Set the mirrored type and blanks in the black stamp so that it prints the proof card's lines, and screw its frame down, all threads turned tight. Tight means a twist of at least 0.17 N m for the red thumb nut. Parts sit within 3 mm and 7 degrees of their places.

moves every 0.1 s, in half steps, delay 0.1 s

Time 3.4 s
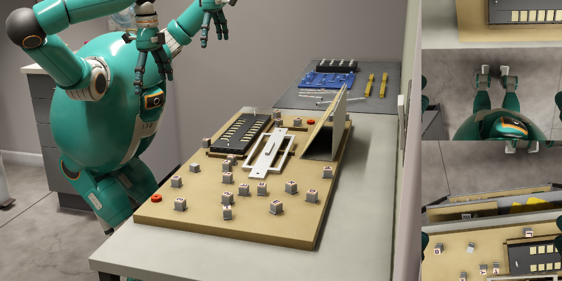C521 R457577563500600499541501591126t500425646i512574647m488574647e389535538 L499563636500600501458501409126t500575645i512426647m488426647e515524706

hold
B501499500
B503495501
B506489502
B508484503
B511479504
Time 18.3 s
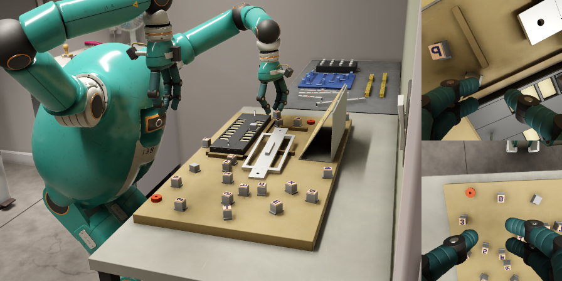C521 R471577505500600499534501594027t500477645i512522647m488522647e405535475 L545615610502600499417501444026t500522646i512479647m488479647e526552683

L521528517502522503500
L506518506503510501500
L501506502
hold
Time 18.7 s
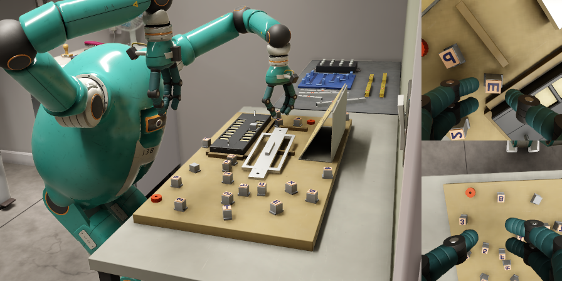C521 R471577505500600499534501594027t500477645i512522647m488522647e405535475 L548618612500600500412500453026t500523646i512479647m488479647e526554683

hold
L498514497499500498500
L498528497
L496530498
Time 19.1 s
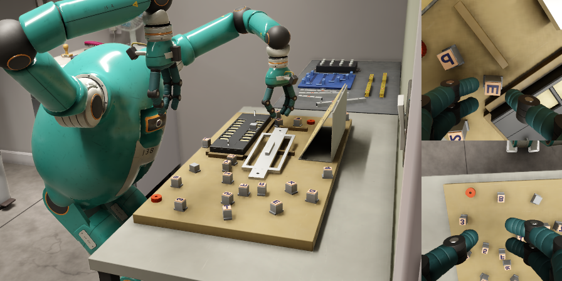C521 R471577505500600499534501594027t500477645i512522647m488522647e405535475 L547620612500600500412500453026t500523646i512479647m488479647e526554683

L498524501
L500512500
hold
hold
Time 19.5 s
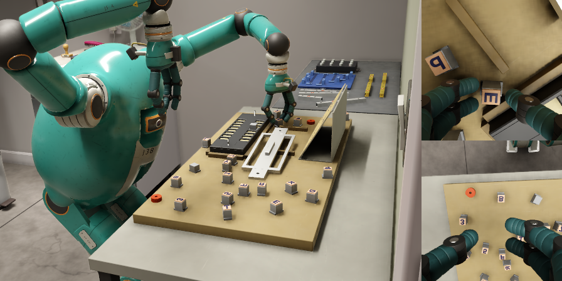C521 R471577505500600499534501594027t500477645i512522647m488522647e405535475 L547624612500600500412500453026t500522646i512479647m488479647e527556683

L500500500
Lt500496500i500504500m500504500
L500502500t500497499i500502499m500502499
L501504502t500495498i500503499m500503499
Lt500499500i500501500m500501500
Lt500497500i500502500m500502500
Lm500502500
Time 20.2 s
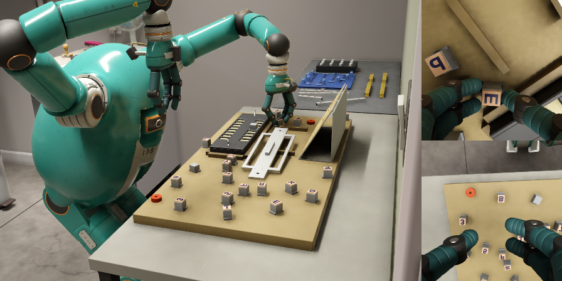C521 R471577505500600499534501594027t500477645i512522647m488522647e405535475 L547625612500600500412500453019t500518644i512482646m488482646e527557683

Lt500499501i500502501m500502501
L500498500t500499500i500501500m500501500
L500484500501504502500t500497499i500502499m500502499
L498464497501508502500
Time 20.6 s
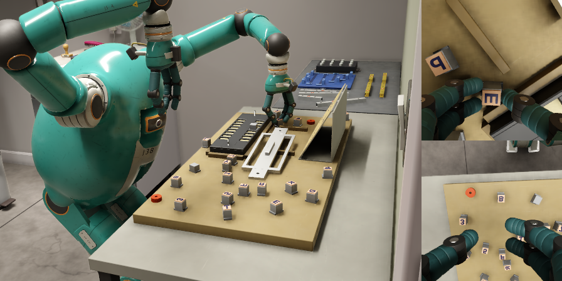C521 R471577505500600499534501594027t500477645i512522647m488522647e405535475 L547624612500600500412500453018t500518645i512483647m488483647e527557683

L486442483500524500500t500495498i500503499m500503499
L471428466499540498500t500496499
L450440442500550500500e508470457
L436460423500556500500m500504499e515474435
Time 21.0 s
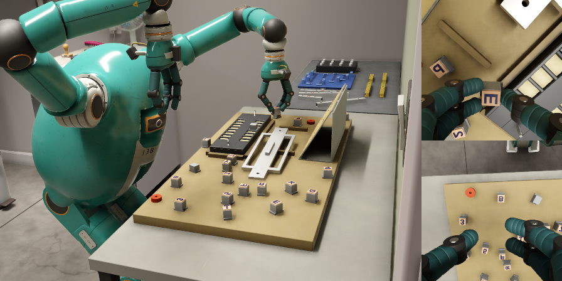C521 R471577505500600499534501594027t500477645i512522647m488522647e405535475 L543612607501600500404500473016t500516645i512483646m488483646e527553681

L428482411500556500500e519482423
L427498409500556500500
L431512416500552500500
L441520426498548501500
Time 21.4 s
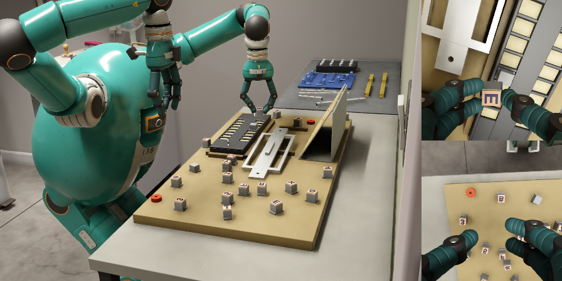C521 R471577505500600499534501594027t500477645i512522647m488522647e405535475 L527609586501600500402501518016t500517645i512483646m488484646e532549661

L461528451498534501500
L479532475499520498500
L493522493499510498500
hold
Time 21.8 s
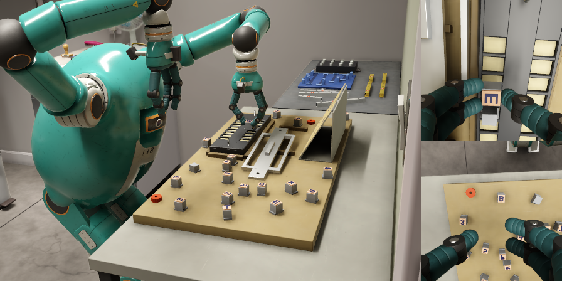C521 R471577505500600499534501594027t500477645i512522647m488522647e405535475 L521615579501600499407501536016t500517645i512483646m488484646e534552653

hold
hold
L502508499499500503500
L503514501500500504500e500500500
L503516501e501502497
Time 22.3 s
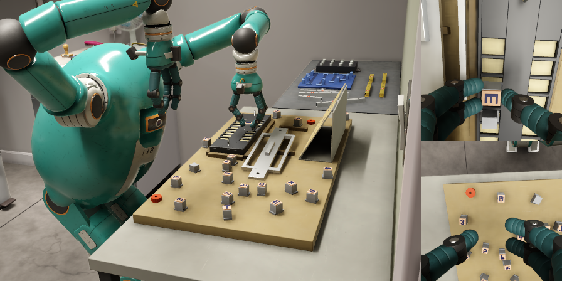C521 R471577505500600499534501594027t500477645i512522647m488522647e405535475 L521615579500600499407501536016t500517645i512483646m488484646e534553653

L500512500
L500512500
L500508500
hold
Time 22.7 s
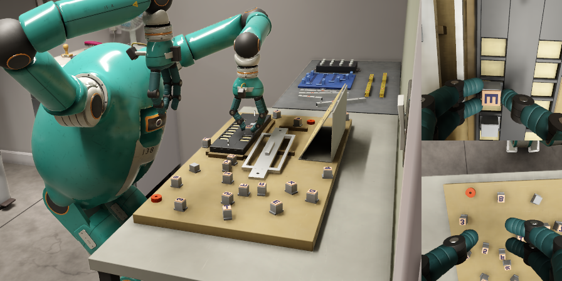C521 R471577505500600499534501594027t500477645i512522647m488522647e405534475 L521618579499600499407499536016t500517645i512484646m488484646e534553653

hold
hold
Lt500497499i500502500m500502500
Lt500499500i500501500m500501500
Lt500501500i500499500m500499500
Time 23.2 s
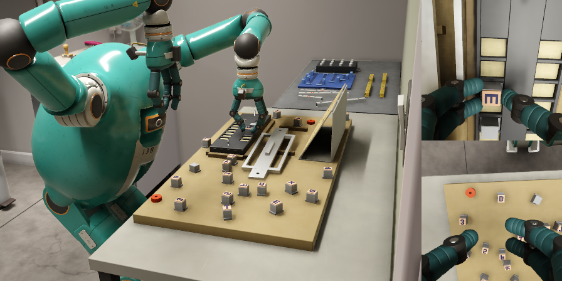C521 R471577505500600499534501594027t500477645i512522647m488522647e405534475 L521619579499600499407499536016t500517645i512483646m488484646e534554653

Lt500502500i500498500m500498500
Lt500504500i500496500m500497500
Lt500503500m500497500
L500498500t500503500i500498500
hold
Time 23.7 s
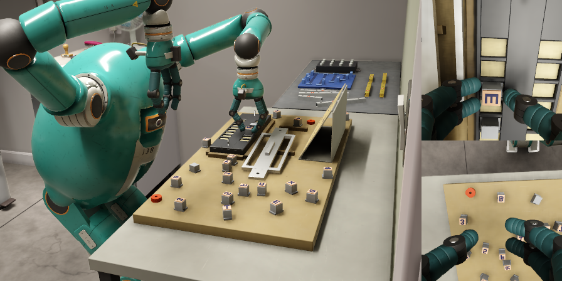C521 R471577505500600499534501594027t500477645i512522647m488522647e405534475 L521619579499600499407499536023t500521646i512480646m488481646e534554653

Li500499500m500499500
hold
Lm500499500
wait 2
L502486503500498500500t500503500i500498500m500498500
L506472513500494500500
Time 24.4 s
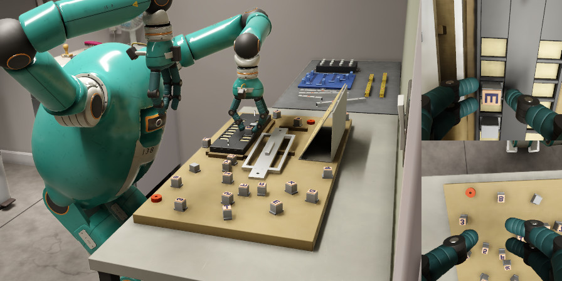C521 R471577505500600499534501594027t500477645i512522647m488522647e405534475 L521619579499600499407499536026t500522645i512479647m488479646e534553653

L522472541500478500500t500502500i500498500m500498500
L537484572501460502500
L549492594501450502500e479494597
L552496602502446499500
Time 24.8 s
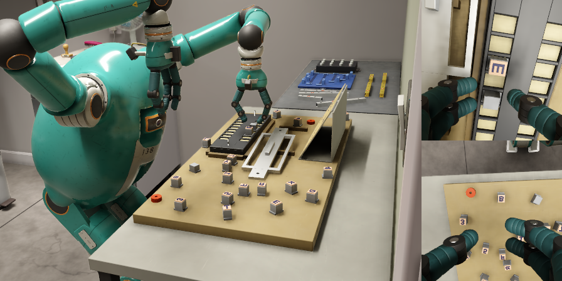C521 R471577505500600499534501594027t500477645i512522647m488522647e405535475 L527614590499600499401499516031t500525646i512477647m488477647e531551668

L553498604502444499500
L553502604502444499500
L553504604502444499500
L553504604502446499500
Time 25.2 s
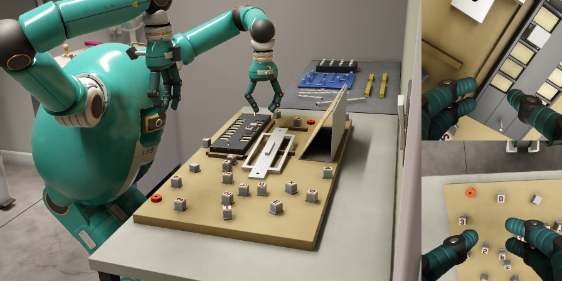C521 R471577505500600499534501594027t500477645i512522647m488522647e405535475 L538613612500600499403500475031t500525646i512477647m488477647e523553688

L550510596500448500500e457506566
L545516585500452500500
L530522557502468499500
L515526531502482499500
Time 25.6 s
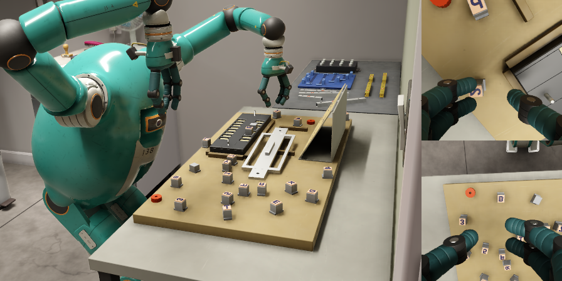C521 R471577505500600499534501594027t500477645i512522647m488522647e405535475 L547615630500600499417499445031t500525646i512477647m488477647e516555698

L505520508500492500500
hold
L500500500
hold
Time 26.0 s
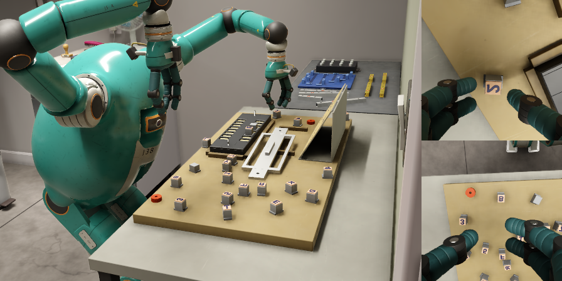C521 R471577505500600499534501594027t500477645i512522647m488522647e405535475 L549619634500600499422499438031t500525646i512477647m488477647e515556701

L500502500t500496500i500504500m500504500
L498514497502500499500t500495500i500505500m500505500
L498528497t500495500i500505500m500505500
L499530498t500498500i500502500m500502500
L500522500t500496499i500503499m500503499
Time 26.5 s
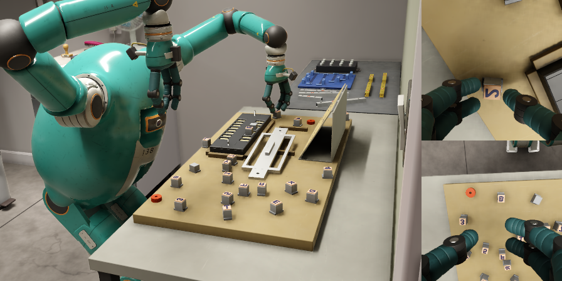C521 R471577505500600499534501594027t500477645i512522647m488522647e405535475 L548623634500600500422500438021t500520645i512481647m488481647e515557700

L500512500t500498500i500503500m500502500
L500508500t500497499i500502499
Lt500497499i500502499m500502499
Lt500496499i500503499m500503499
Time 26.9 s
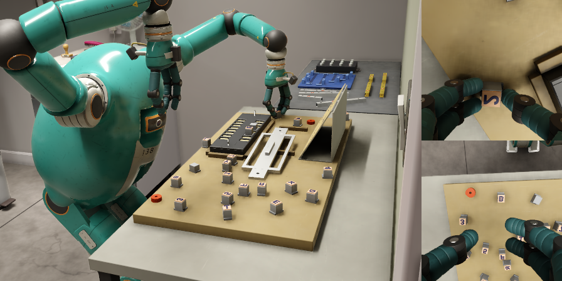C521 R471577505500600499534501594027t500477645i512522647m488522647e405535475 L548626634500600500422500438017t500517645i512483646m488483646e516558700

hold
hold
L500484500500496500500
L497466499500488500500
L490448492500462500500
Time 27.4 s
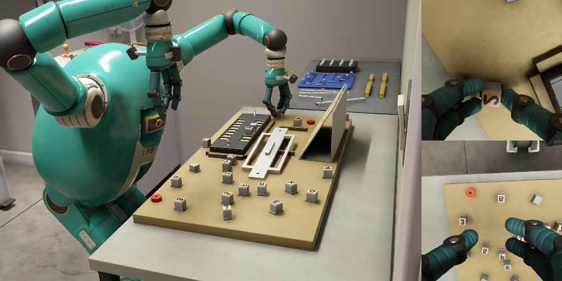C521 R471577505500600499534501594027t500477645i512522647m488522647e405535475 L548623633500600500423500436016t500517645i512483646m488483646e516557700

L479440483500434500500
L464442466500416500500e504474483
L449454454498410501500e508472476
L441470445498406501500e512474471
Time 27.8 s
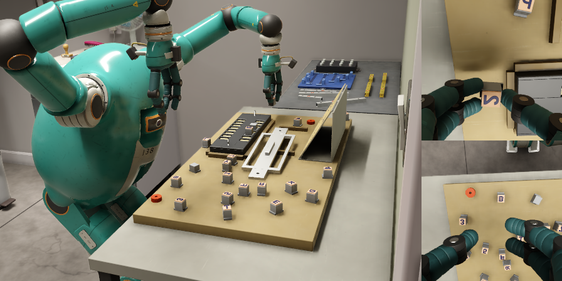C521 R471577505500600499534501594027t500477645i512522647m488522647e405535475 L543612628501600500463501407016t500517645i512483646m488483646e516554699

L437482443498406501500
L433494441499404503500
L433498441498404501500
L435504440498406501500e520474446
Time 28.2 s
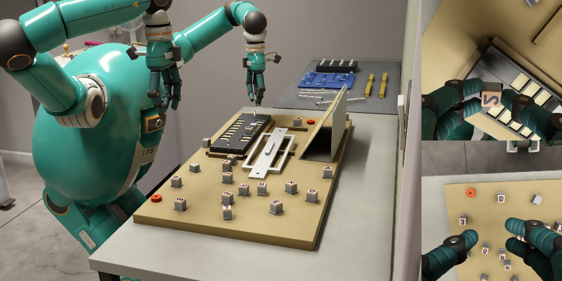C521 R471577505500600499534501594027t500477645i512522647m488522647e405535475 L529608616500600501531501405016t500517645i512483646m488483646e519549691

L436508441498406501500e517470441
L441518445499410503500e517474441
L449528454498420501500e515482445
L469530470498442501500
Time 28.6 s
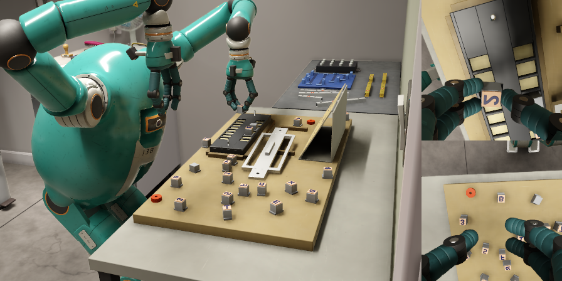C521 R471577505500600499534501594027t500477645i512522647m488522647e405535475 L515612603500600501586500450016t500517645i512483646m488483646e524542676

L487528487498464501500
L496518498498482501500
hold
hold
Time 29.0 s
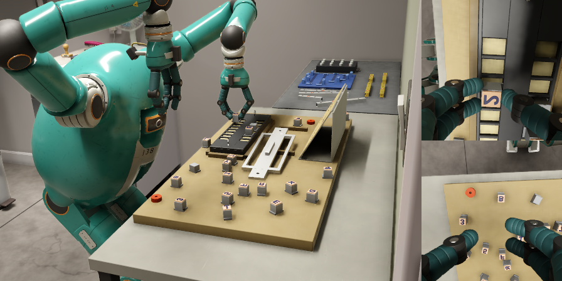C521 R471577505500600499534501594027t500477645i512522647m488522647e405535475 L513616601500600500594500465016t500517645i512483646m488483646e525542674

hold
L501508497
L501514497502498499500
L501516497503498498500
L502514499
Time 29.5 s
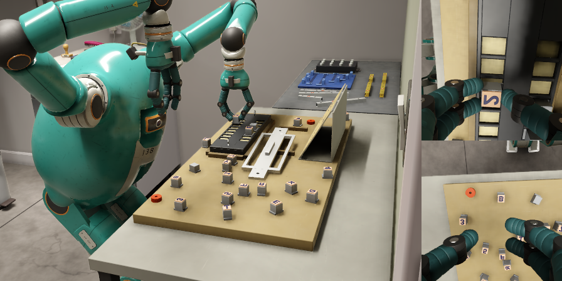C521 R471577505500600499534501594027t500477645i512522647m488522647e405535475 L513617601500600500594500466016t500517645i512483646m488483646e526543673

L500512500
L500508500
hold
hold
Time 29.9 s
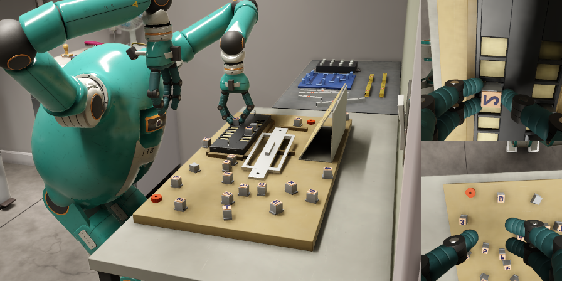C521 R471577505500600499534501594027t500477645i512522647m488522647e405535475 L513620601501600501594500466016t500517645i512483646m488483646e527544671

hold
Lt500498500i500501500m500501500
Lt500499500i500501500m500501500
Lt500502500i500498500m500498500
L500500500t500503500i500497500m500497500
Lt500503500i500497500m500497500
Lt500503500
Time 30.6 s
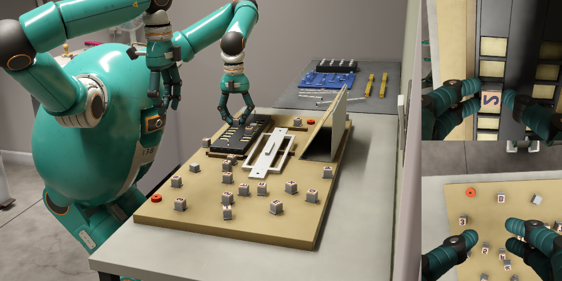C521 R471577505500600499534501594027t500477645i512522647m488522647e405535475 L513620601501600501594500466021t500519645i512481646m488481646e527544671

hold
Lt500502500i500499500m500499500
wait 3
L501480502t500503500i500497500m500497500
L509460503500502500500
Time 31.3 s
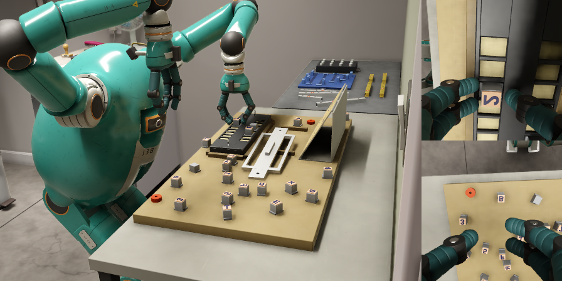C521 R471577505500600499534501594027t500477645i512522647m488522647e405535475 L513620601501600501594500466026t500522645i512479646m488479646e527544672

L543450508500508500500t500502500
L579452516500512500500
L607466521500514500500e492508529
L618484524501516502500e499512520
